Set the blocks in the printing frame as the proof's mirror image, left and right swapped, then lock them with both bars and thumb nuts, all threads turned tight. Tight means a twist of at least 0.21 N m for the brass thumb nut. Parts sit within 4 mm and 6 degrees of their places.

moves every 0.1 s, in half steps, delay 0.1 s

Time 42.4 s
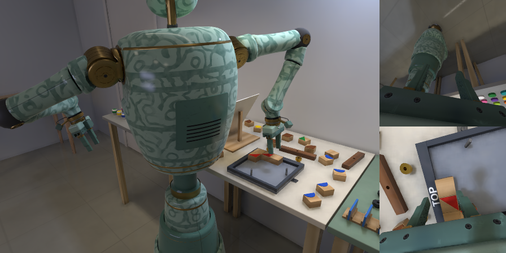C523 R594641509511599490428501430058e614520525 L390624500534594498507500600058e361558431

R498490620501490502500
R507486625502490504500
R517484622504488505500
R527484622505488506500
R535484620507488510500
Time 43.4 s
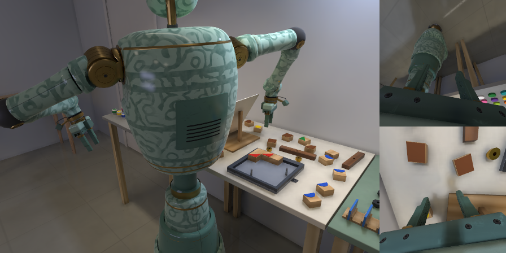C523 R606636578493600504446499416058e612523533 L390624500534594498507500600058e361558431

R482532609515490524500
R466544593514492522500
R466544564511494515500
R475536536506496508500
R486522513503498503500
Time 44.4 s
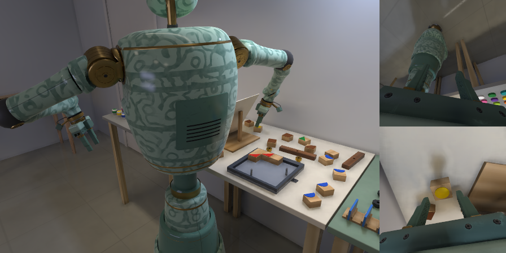C523 R599648601476596514452500412058e605545541 L390624500534594498507500600058e361558431

R498532501
R500520500500500500478
hold
hold
hold
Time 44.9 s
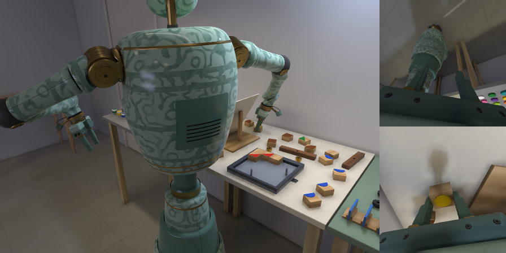C523 R599652601476596514451500413043e603549542 L390624500534594497507500600058e361558431

hold
R499490498
R499478498500500500490
R500456500
R501440497
R506444489501490502500
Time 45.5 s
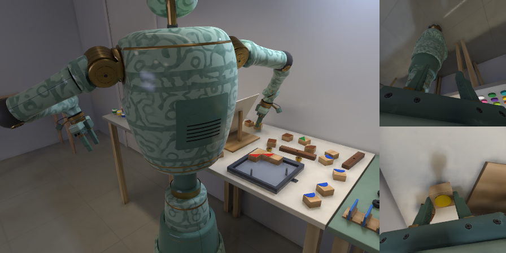C523 R599644601476596514451500413043e606541540 L390624500534594497507500600058e361558431

R511460475501476506500
R520472451502454510500
R525476434503438512500
R520484434501440513500
R513492441501450511500
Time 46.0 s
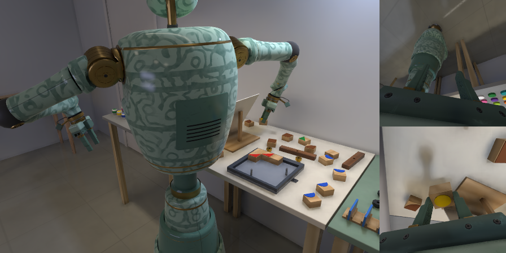C523 R604636587465594503491500400043e610533537 L390624500534594498507500600058e361558431

R509496452501460506500
R506498455500464504500
R503502439498450505500
R504502417496432506500
R501504403496422506500e507484486 Le500500500
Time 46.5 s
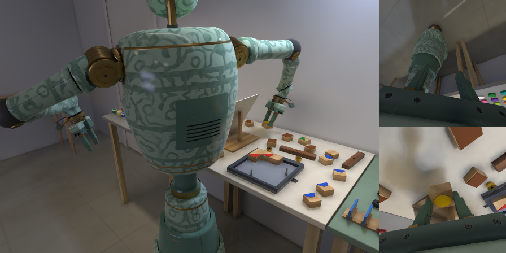C523 R605636571462591485538500408043e611531535 L390624500534594497507500600058e361558431

R496504396497420503500e510482484
R491506394498418501500
R492506391500420500500
R492500391502422499500
R492494391502422499500
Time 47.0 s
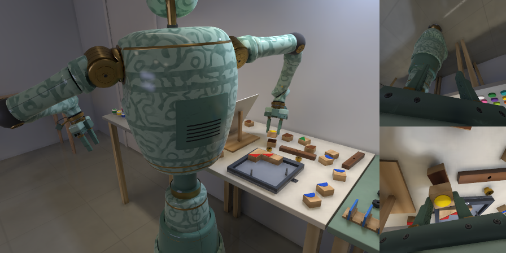C523 R604638545480591463588500453043e612525531 L390624500534594497507500600058e361558431

R494494391504422498500
R496494390506424499500
R497496398507430501500
R497498407507436501500
R501502416507442501500
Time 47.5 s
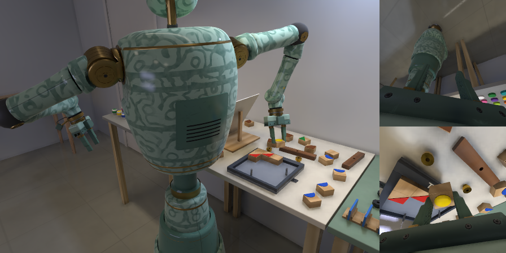C523 R602637516508593464598500521043e613515528 L390624500534594497507500600058e361558431

R503504421508444503500e507510486
R503506426509448505500e510516482
R504508432507452506500
R503508448506464504500
R503508468504478505500
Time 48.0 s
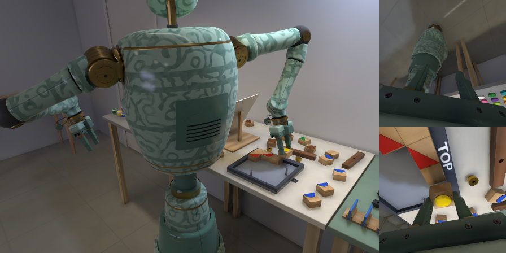C523 R603638495519596477577500563043e614518525 L390624500534594498507500600058e361558431

R502504486502488504500
hold
R500500500
hold
R501502502
R502518504
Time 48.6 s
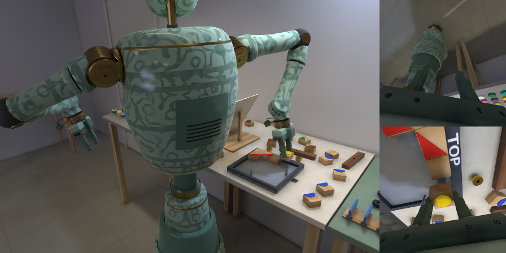C523 R603639492519596480572500569043e614521525 L390624500534594497507500600058e361558431

R503534505499502498500
R502540504
R499536503
R499524507
R501514511
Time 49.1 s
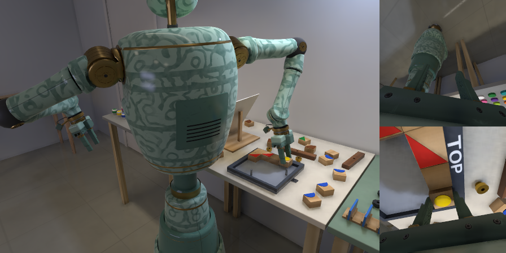C523 R603648493519596479573500569043e613531530 L390624500534594497507500600058e361558431

R500508509
R499506507503500501512
hold
R501500502
hold
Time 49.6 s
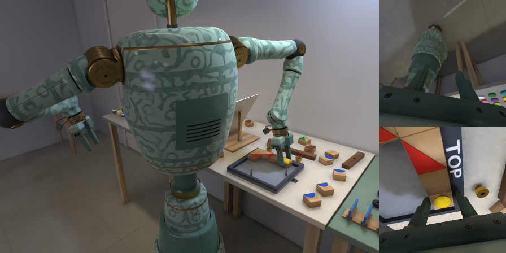C523 R603650494519596480573500568055e613532530 L390624500534594498507500600058e361558431

R500496500
R501470497
R499446498500500500503
R492458512500502500500
R485482535500506500500
